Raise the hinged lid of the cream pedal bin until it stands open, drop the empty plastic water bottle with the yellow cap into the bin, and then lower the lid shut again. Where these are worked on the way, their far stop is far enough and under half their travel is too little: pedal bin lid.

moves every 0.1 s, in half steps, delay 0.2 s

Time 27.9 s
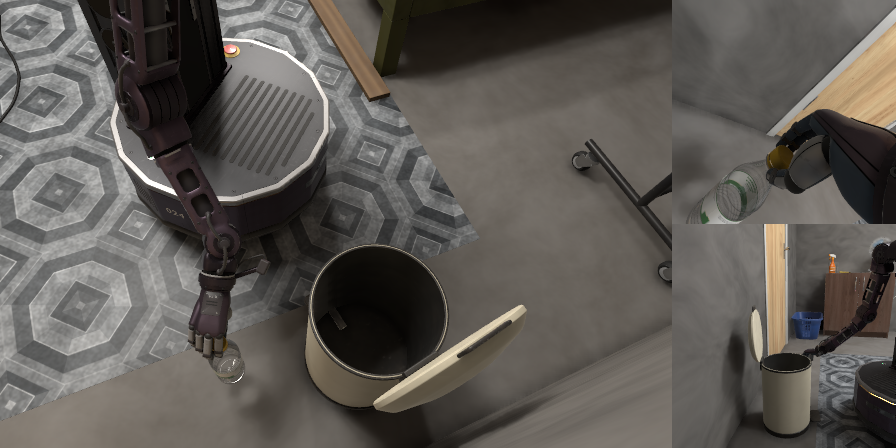C561 R465724310497594467488467406025t513521604i518557605m503558606r490552603l477554592e438648389

R500484500
R502496500500500500500
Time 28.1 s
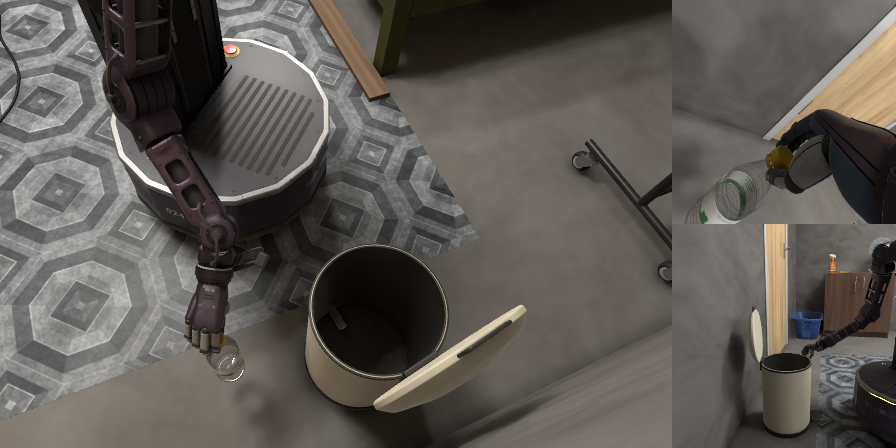C561 R465717311498594467488467406024t513521604i518557605m503558606r490552603l477554592e433647392

hold
R500502500
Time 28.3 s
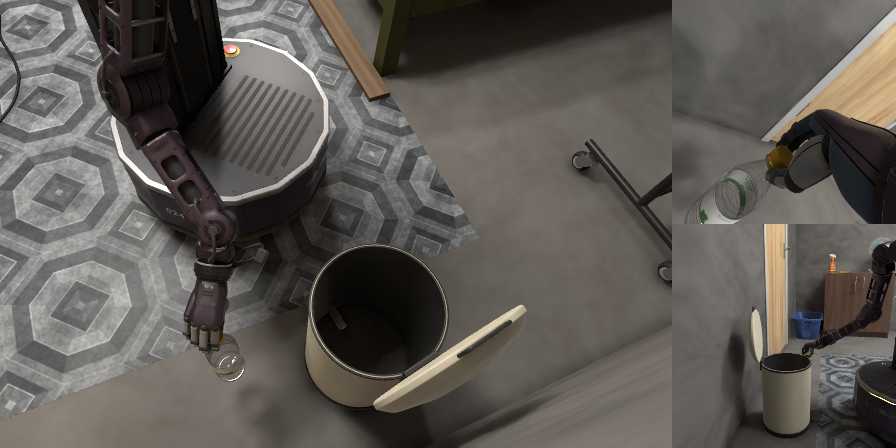C561 R464715311497594467488467406024t513521604i518557605m504558606r490552603l477554592e432647392

hold
hold
